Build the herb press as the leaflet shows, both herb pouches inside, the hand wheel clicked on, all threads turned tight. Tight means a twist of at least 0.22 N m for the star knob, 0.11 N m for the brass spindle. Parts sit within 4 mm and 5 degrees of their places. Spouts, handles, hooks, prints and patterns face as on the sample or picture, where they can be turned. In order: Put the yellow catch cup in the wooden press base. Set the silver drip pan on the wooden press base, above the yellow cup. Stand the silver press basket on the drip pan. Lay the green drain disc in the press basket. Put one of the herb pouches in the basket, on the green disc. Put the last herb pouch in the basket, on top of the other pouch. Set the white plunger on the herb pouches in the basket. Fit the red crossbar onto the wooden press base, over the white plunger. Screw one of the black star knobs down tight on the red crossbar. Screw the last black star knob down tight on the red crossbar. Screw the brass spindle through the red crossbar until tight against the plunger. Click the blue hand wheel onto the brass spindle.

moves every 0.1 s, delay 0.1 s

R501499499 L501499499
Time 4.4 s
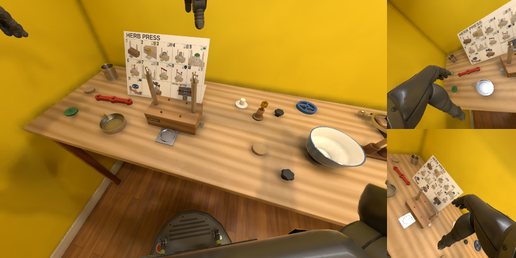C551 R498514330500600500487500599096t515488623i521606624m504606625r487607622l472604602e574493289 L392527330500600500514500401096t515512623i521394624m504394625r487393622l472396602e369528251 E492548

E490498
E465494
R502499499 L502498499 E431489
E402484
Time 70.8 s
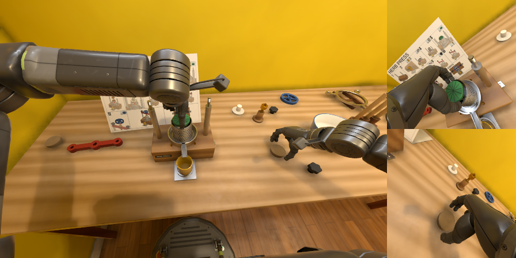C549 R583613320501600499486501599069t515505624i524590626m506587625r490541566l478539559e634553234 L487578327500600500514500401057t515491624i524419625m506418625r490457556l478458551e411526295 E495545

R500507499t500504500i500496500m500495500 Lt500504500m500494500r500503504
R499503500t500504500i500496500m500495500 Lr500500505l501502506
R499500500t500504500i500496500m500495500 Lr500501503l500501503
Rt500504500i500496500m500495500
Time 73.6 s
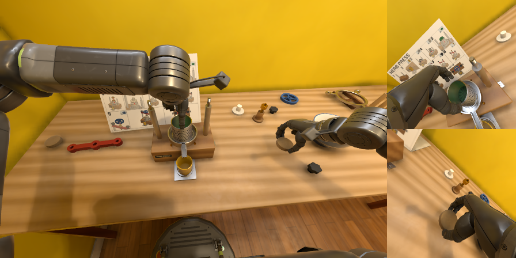C549 R583601320500600499486501599049t515513625i523577625m506577625r490542556l478542551e634553233 L487575327500600500514500401073t515497624i524409625m506409625r490459566l479461559e411525294 E495545

R477458501 L473461500m500496500
R468455502 L459468501t500502500e465491478
R462457503 L449479501e459498474
R459460503e492479542 L444490502e455506471
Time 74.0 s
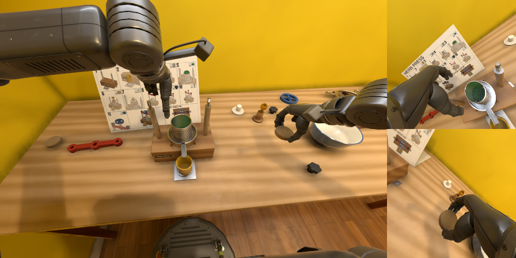C549 R573585321500600500486500599049t515513625i523577625m506577625r490542556l478542551e633551241 L474562327500600500514500401085t515503624i524403625m507403625r490459566l479461559e402521288 E495545

R458462503 L443498502e456512470
R457464503 L443504502
R455467503 L443508501
R453468503 L443511501
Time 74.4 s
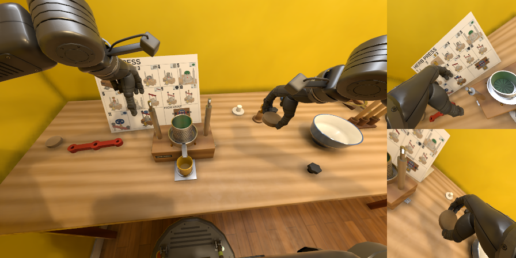C549 R556570322501600500486501599049t515513625i523577625m506577625r490542556l478542551e629541259 L452561328500600500514500401085t515504624i524403625m507403625r490459566l479461559e384525276 E495545

R452470503 L444513501
R451473503e466465537 L445514501
R450474503 L445516501
R450477503 L446517501e479516461
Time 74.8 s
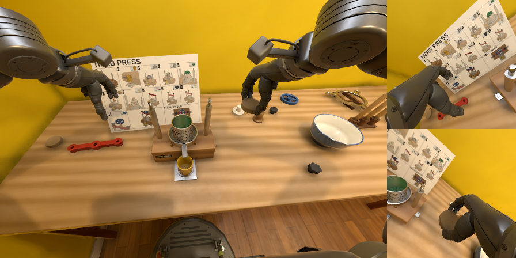C549 R537558323501600499486501599049t515513625i523577625m506577625r490542556l478542551e617527277 L429567329500600500514500401085t515504624i524403625m507403625r490459566l479461559e371535261 E495545

R448480503 L446517501
R448484503 L448517501
R448489503 L448520501
R447496504e450483522 L447521501
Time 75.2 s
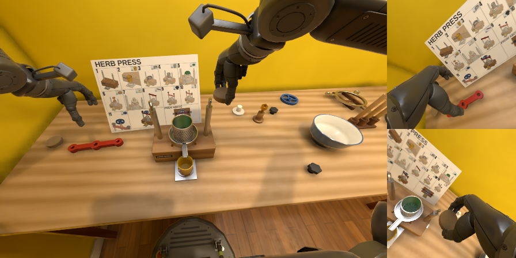C549 R515551325501600499486501599049t515513625i523577625m506577625r490542556l478542551e599516290 L407575330500600500514500401085t515504624i524403625m507403625r490459566l479461559e363542246 E495545

R448504504e451487519 L449520501
R453517503e455495518 L450521501
R460530502 L450521501
R473541501 L450522501
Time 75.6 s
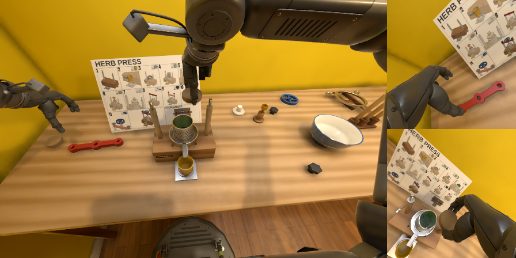C549 R494555327501600499486501599049t515513625i523577625m506577625r490542556l478542551e579510298 L385584330500600500514500401085t515503624i524403625m507403625r490459566l479461559e361547235 E495545

R485544501 L451522502
R495537500500500500500 L451523501
R499526499 L452524501
R501513499 L452524500
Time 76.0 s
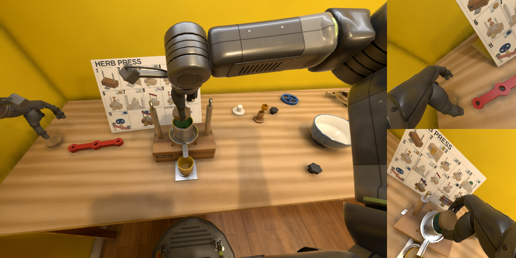C549 R488572327501600499486501599049t515513625i523577625m506577625r490542556l478542551e571517304 L364595331500600499514499401085t515503624i524403625m507403625r490459566l479461559e360550229 E495545

R501504499 L456524500
L469522500
L485518500
L496510500
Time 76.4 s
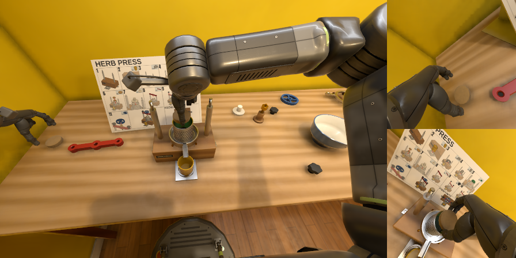C549 R488574327501600499486501599049t515513625i523577625m506577625r490542556l478542551e571519305 L348605332500600500514500401085t515503624i524403625m507403625r490459566l479461559e360551230 E495545

hold
hold
hold
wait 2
R502499499 L502498499
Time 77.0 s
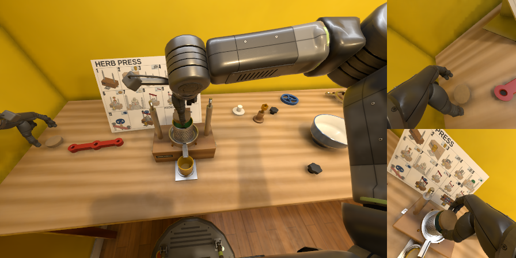C549 R488574327501600499486501599049t515513625i523577625m506577625r490542556l478542551e571519305 L348607332500600500514500401085t515503624i524403625m507403625r490459566l479461559e360552231 E495545

R503499499 L503498499
Re500498499 L503497499
hold
hold
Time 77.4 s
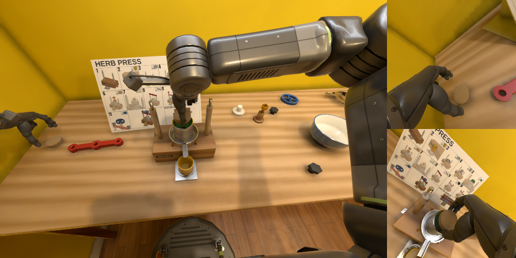C549 R488574327501600499486501599049t515513625i523577625m506577625r490542556l478542551e571518305 L348606332500600500514500401085t515503624i524403625m507403625r490459566l479461559e360551230 E495545

L501499499
R501500499
R501504499
R501508499500500501500
R501509500
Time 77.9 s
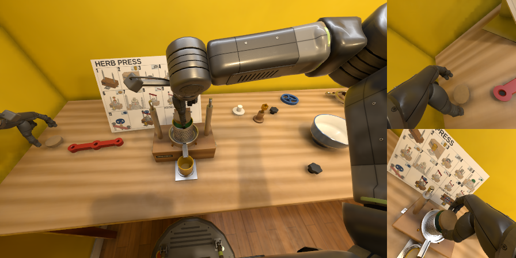C549 R488575327501600499486501599049t515513625i523577625m506577625r490542556l478542551e571518305 L348606332500600500514500401085t515503624i524403625m507403625r490459566l479461559e360551230 E495545

R501506500
R501503499
hold
hold
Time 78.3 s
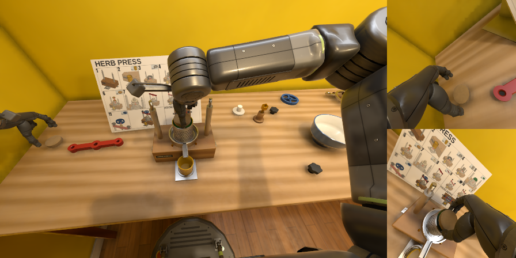C549 R488578327500600499486501599049t515513625i523577625m506577625r490542556l478542551e571520306 L348606331500600500514500401085t515503624i524403625m507403625r490459566l479461559e360551230 E495545

Rt500509499i500495500r500501500
Rt500504500i500498500m500498500
Rt500499500i499500500m500501500r500499500
Ri500501500r500499500
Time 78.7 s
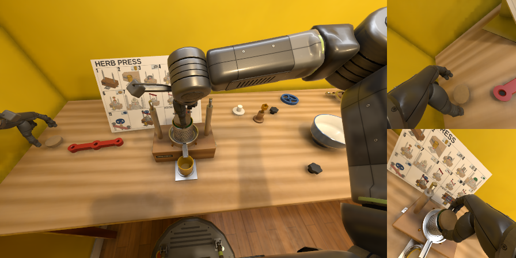C549 R488578327500600499486501599050t515512625i524577626m506577625r490543556l478542551e571520306 L348606331500600500514500401085t515503624i524403625m507403625r490459566l479461559e360551230 E495545

Rt500499500i500502500m500502500
Rt500498500i500502500m500502500
Rt500497500i500503500m500503500
Rt500492500i500510500m500510500r500499502l500499504
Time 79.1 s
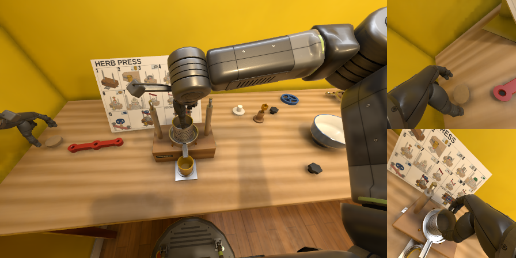C549 R488578327500600499486501599054t515510625i523580626m506580625r490542556l478542551e571520306 L348606331500600500514500401085t515503624i524403625m507403625r490459566l479461559e360551230 E495545

Rt500489500i500514500m500514500r500499506l500499503
Rt500492500r500499505l501498506
Rl501499503
Rr500501504l500500503
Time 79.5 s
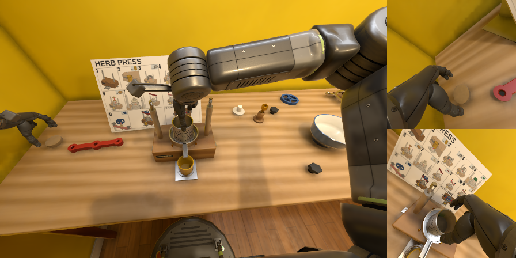C549 R488578327500600499486501599078t515500625i524593626m506593625r490540561l478540556e571520306 L348606331500600500514500401085t515503624i524403625m507403625r490459566l479461559e360551230 E495545

Rl500500502
Rr500500502
Rr500500502
Rl501500501
Rr500499501
Rt500499500i500501500m500501500r500499501
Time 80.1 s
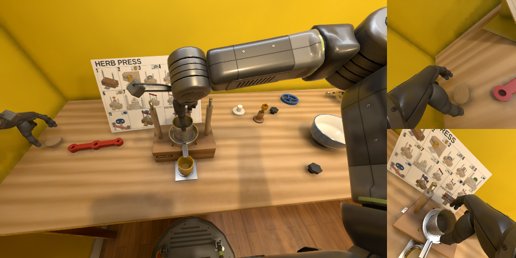C549 R488578327500600499486501599079t515500625i523594626m506594625r490541566l479540559e571520306 L348606331500600500514500401085t515503624i524403625m507403625r490459566l479461559e360551230 E495545

R501500499t500498500i500502500m500502500l500499501
R502501497
R502507497
R501514498
R501515499e496503502
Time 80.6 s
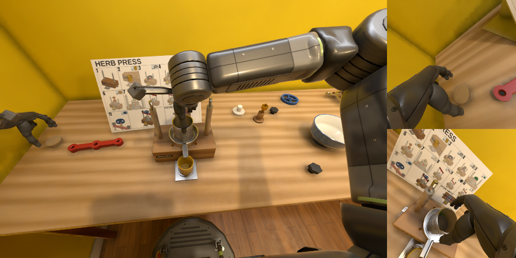C549 R488580327500600499486501599083t515498625i524596626m506596625r490540566l479539560e571521306 L348606332500600500514500401085t515503624i524403625m507403625r490459566l479461559e360551230 E495545

R501507499e498501501
Re499499500
hold
hold
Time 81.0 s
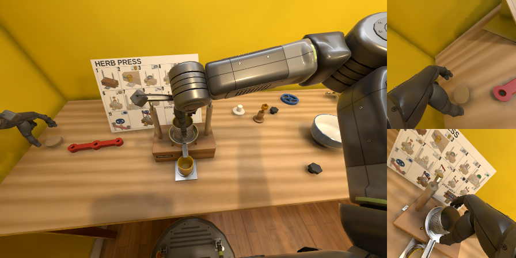C549 R488583326500600499486501599083t515498625i524596626m506596625r490540566l479539560e571522306 L348606331500600500514500401085t515503624i524403625m507403625r490459566l479461559e360551230 E495545

Rt500504500i500496500m500495500
R501500499
Rt500504500i500496500m500495500
R501499499t500504500i500496500m500495500
Rt500504500i500496500m500495500
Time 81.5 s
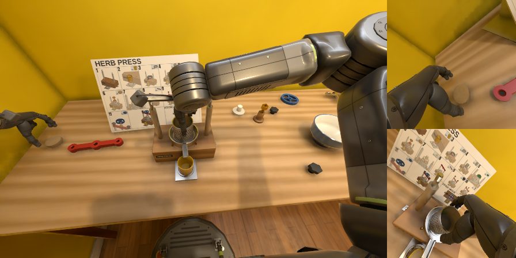C549 R488583326500600499486501599075t515502625i523592626m506591625r490540566l479539560e571522306 L348606331500600500514500401085t515503624i524403625m507403625r490459566l479461559e360551230 E495545

R501497500i500496500m501500500
Rt500504500i500496500
R499499501t500499500i500496500m500502500
R499499501t500502500i500499500m500498500
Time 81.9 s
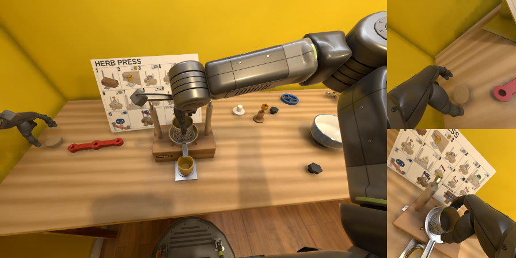C549 R488583327500600499486501599069t515505625i524588626m507589625r490540566l479539560e571522306 L348606331500600500514500401085t515503624i524403625m507403625r490459566l479461559e360551230 E495545

Rt501507500i500497500m500495499r500501498l500501498
R501499499t502514500i500496500m500492499r500500497l501500497
R503500497r500500497l501501497
Rt501514500i500493500m500493500r500500497l501501497
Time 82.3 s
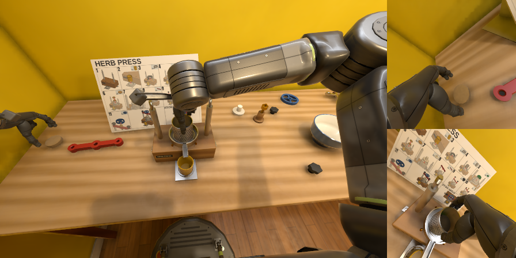C549 R488583327500600499486501599067t515505624i524587626m506587625r490540564l479539558e570522307 L348606331500600500514500401085t515503624i524403625m507403625r490459566l479461559e360551230 E495545

Rr500500497
R502499499i499493500r500500497l500500498
Rr500500497l500500498
hold
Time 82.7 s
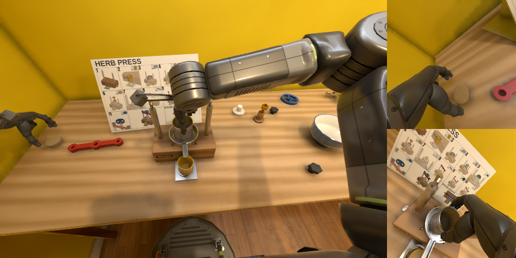C549 R488583327500600499486501599066t515506625i524587626m507587625r490540561l479540555e571522306 L348606331500600500514500401085t515503624i524403625m507403625r490459566l479461559e360551230 E495545

Rr500501497l500501498
hold
R500499500
R499499502r500501499l500501498
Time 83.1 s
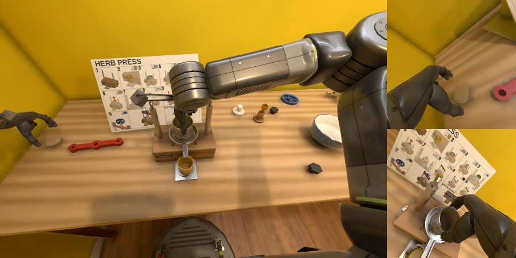C549 R488583326500600499486501599066t515506625i524587626m507587625r490541557l479541552e571522306 L348606331500600500514500401085t515503624i524403625m507403625r490459566l479461559e360551230 E495545

R499499501
hold
R502499498r499501499
R503500497
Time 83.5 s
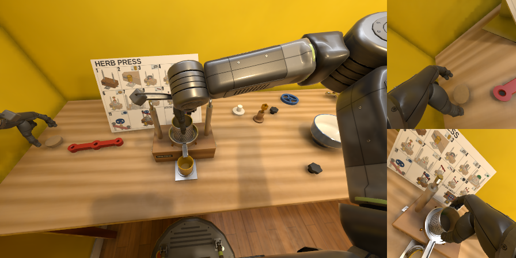C549 R488583327500600499486501599066t515506625i523586626m506586625r490542557l478542551e570522307 L348606331500600500514500401085t515503624i524403625m507403625r490459566l479461559e360551230 E495545

hold
R502499498
hold
hold
R501497499t501516499i500492500m500492499
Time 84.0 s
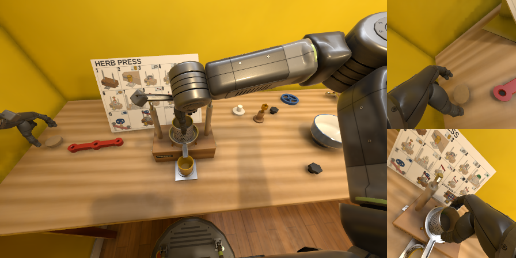C549 R488583326500600499486501599066t515506625i523586626m506586625r490542556l478542551e571522306 L348606331500600500514500401085t515503624i524403625m507403625r490459566l479461559e360551230 E495545

R501495499t501522498i499489499m500489498
R501493500t501523498r500501500
R501494500t501523498i499488499m500488498
R501496500
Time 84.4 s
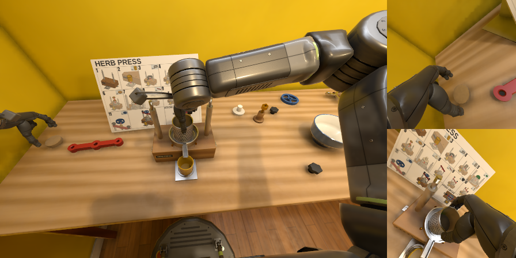C549 R488582326500600499485501599065t515506625i524586625m506586625r490543556l478542551e571522306 L348606331500600500514500401085t515503624i524403625m507403625r490459566l479461559e360551230 E495545

R500497501
R500498502
R499498504
R499499504
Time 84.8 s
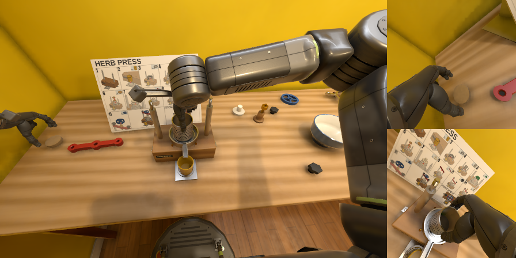C549 R488581327500600499486501599065t515506625i524586625m507586625r490543556l478542551e571521306 L348606331500600500514500401085t515503624i524403625m507403625r490459566l479461559e360551230 E495545

R499499504
hold
hold
hold
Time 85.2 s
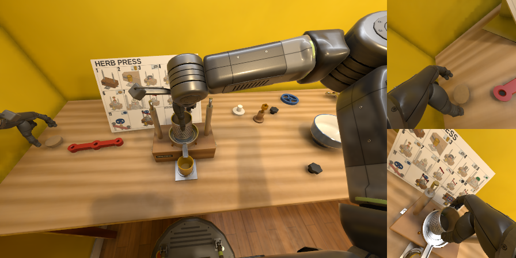C549 R487581329501600499486501599065t515506625i524586625m507586625r490543556l478542551e570522307 L348606331500600500514500401085t515503624i524403625m507403625r490459566l479461559e360551230 E495545

R500499500
R500499501
hold
hold
R502499497
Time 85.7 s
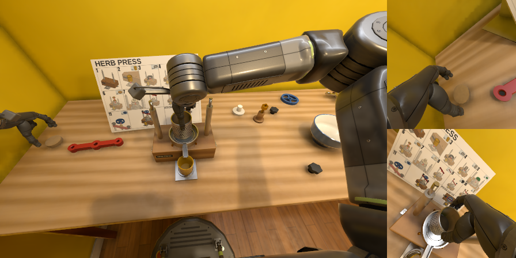C549 R487581329501600499486501599065t515506625i524586625m507586625r490543556l478542551e570522307 L348606331500600500514500401085t515503624i524403625m507403625r490459566l479461559e360551230 E495545

R503499495
R503499494
R503499494
R504498494
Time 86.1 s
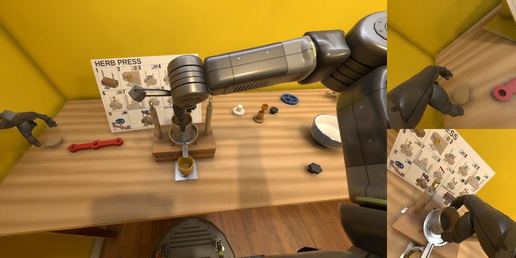C549 R487581328500600499486501599065t515506625i524586625m507586625r490543556l478542551e570522306 L348606331500600500514500401085t515503624i524403625m507403625r490459566l479461559e360551230 E495545

R504498494
hold
hold
hold
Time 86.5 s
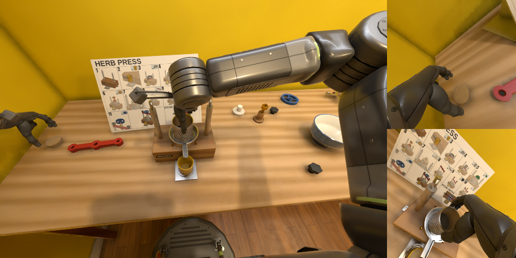C549 R488581326500600499485501599065t515506625i524586625m507586625r490543556l478542551e571522306 L348606331500600500514500401085t515503624i524403625m507403625r490459566l479461559e360551230 E495545

R501499501
R502499502
R502501501
R501502500
R501503499
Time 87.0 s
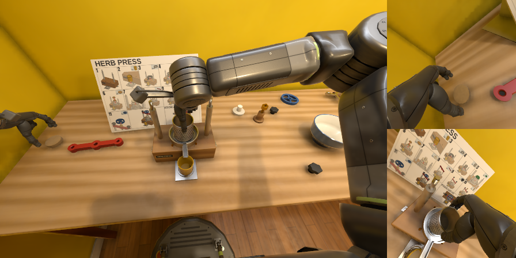C549 R488582327500600499486501599065t515506625i524586625m507586625r490543556l478542551e571522306 L348606331500600500514500401085t515503624i524403625m507403625r490459566l479461559e360551230 E495545

R501503499
R501502499
hold
hold
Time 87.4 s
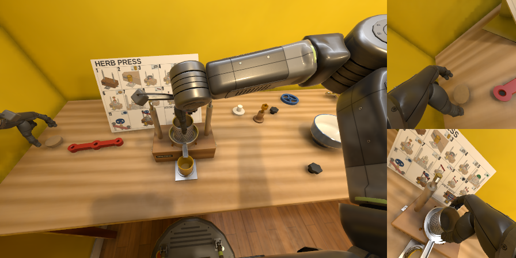C549 R488583327500600499486501599065t515506625i524586625m507586625r490543556l478542551e571523307 L348606331500600500514500401085t515503624i524403625m507403625r490459566l479461559e360551230 E495545

R501500499t501512500i499494500m500494500 L503505497t500495500i500506500m500505500
Rt500499500i500499500m500499500 L504511496
Ri500501500m500501500 L504514496t500495500i500506500m500505500
Rt500499500i500502500m500502500 L502513498t500495500i500506500m500505500
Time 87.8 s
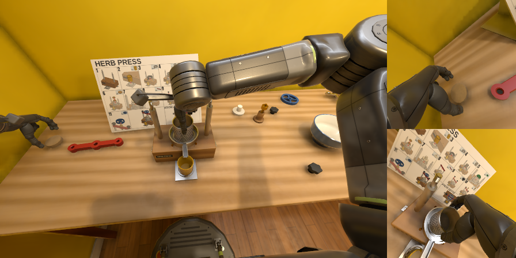C549 R488583327500600499486501599067t515504625i524587625m507587625r490543556l478542551e571523307 L349610331500600500514500401076t515499624i524409625m506408625r490459566l479461559e360552230 E495545

Rt500499500i500502500m500502500 L501511499t500495500i500506500m500505500
Rt500498500i500503500m500503500 L501510499t500495500i500506500m500505500
Rt500492500i500509500m500508500r500498503l500499503 L501508499t500496500i500506500m500505500
Rt500493500i500508500m500508500r500499503 L501506499t500496500i500506500m500505500
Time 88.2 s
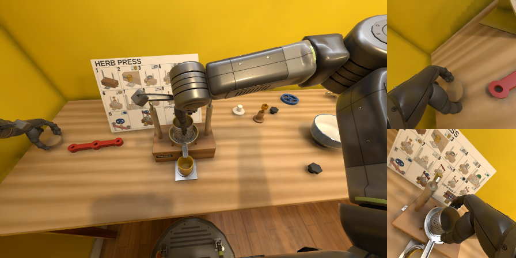C549 R488583327500600499486501599072t515502624i524590625m507590625r490543556l478542551e571523307 L349615330500600500514500401064t515493624i524416625m506413625r490459566l479461559e360553230 E495545

Rt500496500r500498507l501498506 L501503499t500496500i500505500m500505500
Rl500499503 Lt500496500i500505500m500505500
Rr500500504 Lt500496500i500505500m500505500
Rr500500502l500500502 Lt500496500i500505500m500505500
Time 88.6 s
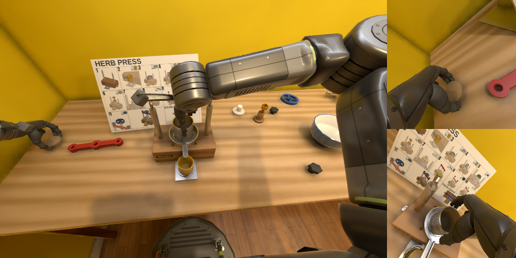C549 R488583327500600499486501599085t514497625i524597625m507597625r490541563l478540556e571523307 L349616330500600500514500401053t515489624i524422625m506420625r490459566l479461559e360553230 E495545

Rr500500502 Lt500501500i500499500m500505500
Lm500505500
Rl501500502 Lt500495500i499502500m500501500
Rr500499501 Lt501489500i499505500m500502499r500500498l500499498
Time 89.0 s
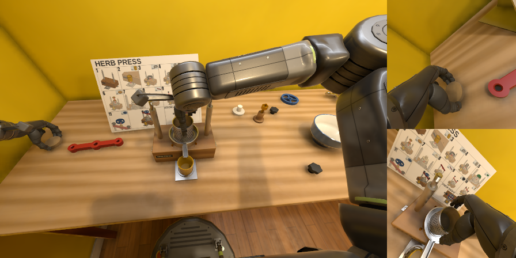C549 R488583327500600499486501599085t514497625i524597625m507597625r490541565l478540558e571523307 L349616330500600500514500401053t515491624i524422625m506424626r490459566l479461559e360553230 E495545

Lt501488499i499505500r500500497l501500497
Rl500499501 Lt500489499i500505499m500504499l501500497
L501499500m500505499r500500497l501500497
Lt500491499i500506499r500500497
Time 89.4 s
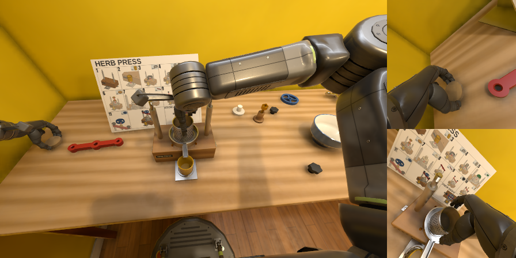C549 R488583327500600499486501599085t514497625i524597625m507597625r490540566l479539560e571523307 L349616330500600500514500401049t515488624i524424625m506423626r491460563l479461556e360553230 E495545

Ll500500498
L501498499r499500497l500500498
L501494499
L501489499
L501481499r500499498l500499498
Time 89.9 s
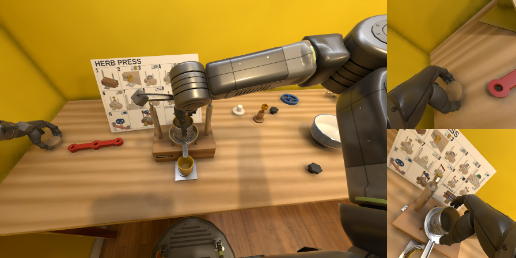C549 R488583327500600499486501599085t514497625i524597625m507597625r490540566l478539560e571523307 L349616330500600500514500401049t515488624i524424625m507423625r490460559l479461553e360553230 E495545

L501474499
L501473500
L501478499
L501486499r500499499l500499500
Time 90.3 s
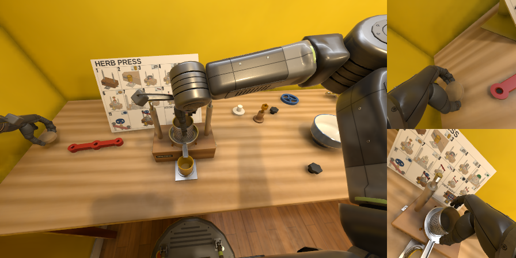C549 R488583327500600499486501599085t514497625i524597625m507597625r490540566l478539560e571523307 L349607330500600500514500401049t515488624i524424625m507423625r490459557l479460551e360552229 E495545

L501494499
hold
Lr499499499l500499499
R501497499 L503497500
R501488499 L508490499
